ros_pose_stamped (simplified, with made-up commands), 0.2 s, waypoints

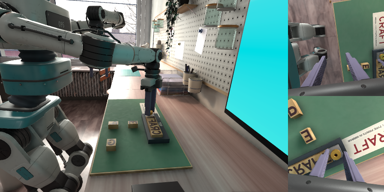R 526 -26 793, -1 0 -100, 48 88 -1, 40. L 281 41 950, 0 0 -100, 100 9 0, 58. Base. Camera 458 -713 1104, 5 94 -32, 100 -4 4
right_pose: {position: {x: 0.5262, y: -0.0260, z: 0.7926}, orientation: {x: -0.250, y: -0.968, z: 0.003, w: 0.002}}
right_gripper: {position: 0.0403}
left_pose: {position: {x: 0.2811, y: 0.0408, z: 0.9504}, orientation: {x: 0.675, y: 0.738, z: 0.001, w: 0.001}}
left_gripper: {position: 0.0579}
base: {forward: 0.0000, left: 0.0000, turn_left: 0.000}

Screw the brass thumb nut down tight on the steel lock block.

right_pose: {position: {x: 0.5261, y: -0.0263, z: 0.7924}, orientation: {x: -0.004, y: -1.000, z: 0.000, w: 0.004}}
left_pose: {position: {x: 0.2813, y: 0.0408, z: 0.9504}, orientation: {x: 0.675, y: 0.738, z: 0.002, w: 0.000}}
